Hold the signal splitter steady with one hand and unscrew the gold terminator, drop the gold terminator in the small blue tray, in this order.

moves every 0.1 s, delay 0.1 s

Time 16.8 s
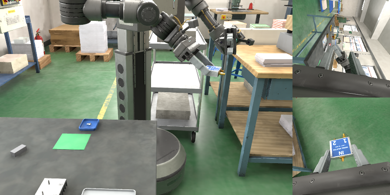C524 R557564457572561467459500409054e446516468 L581556494471501404491400502042e612579617

R526486523500490500500 L494504474501497507500
R521489519500492500500 L493502475
R515491513500494499500 L494501480
R509494509500496499500e508493500 L497500487
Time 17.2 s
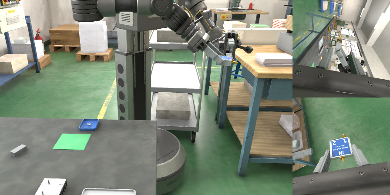C524 R568558465576561478472500404054e454514466 L579558483474500403500400500042e606579609

R504496505e503495500 L498500494
hold
hold
R500501500
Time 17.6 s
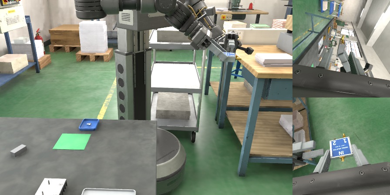C524 R569557467577561479474500403054e455513466 L578558481474500403499400500042e605578607

hold
L500499498500500501496
L499499494
L497499488500500500493
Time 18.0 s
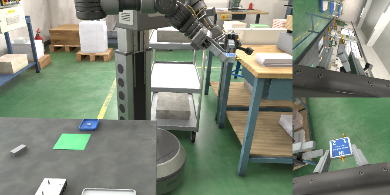C524 R570558467577560479474500403054e455513466 L578558480474500403500400500042e605577606

L495500482
L494499478
L493499477
L493499478500500500497
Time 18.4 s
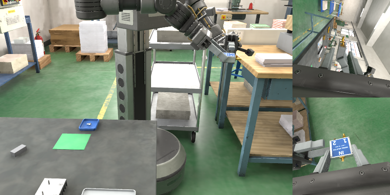C524 R569558467577560479474500403054e455513466 L576558472474500403500400500035e602574599

L495500481
L496500485
L497500490
L498499494
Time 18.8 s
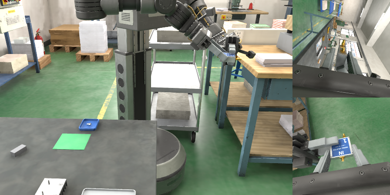C524 R569557467577560479474500403054e455513466 L574558465474500403500400500032e599571593

hold
L500500500
hold
L500500501500500500468
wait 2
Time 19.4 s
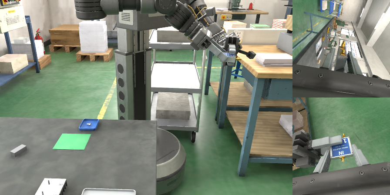C524 R569557467577560479474500403054e455513466 L574558464474500403500400500032e599571592

hold
hold
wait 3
R500499500500500500518
hold
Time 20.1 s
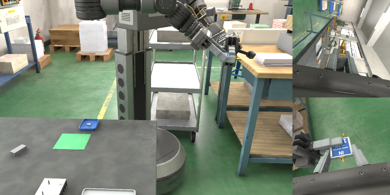C524 R569558467577561479474500403054e455513466 L574558464474500403500400500019e599571592

hold
hold
R497499501
R494496502
